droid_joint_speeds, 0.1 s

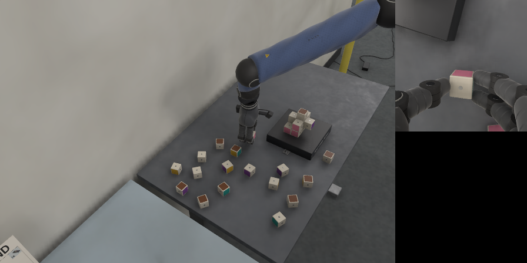R joints 114 21 -126 92 -70 12 42, 857 -162 53, 10 -18 -98, -42 88 -20, 28, tips 0 -25 176, 15 25 178, -15 25 178. Torso joints 575. Base. Camera 199 557 1013, 59 -41 -70, -64 -77 -8

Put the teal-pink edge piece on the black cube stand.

[0.08, 0.20, 0.14, 0.02, -0.21, 0.27, 1.27, 0.91, 0.000, 0.000, 0.000, 0.000, 0.000, 0.000, 0.000, 0.000, 0.000, -0.011, 0.000, 0.000, 0.00]
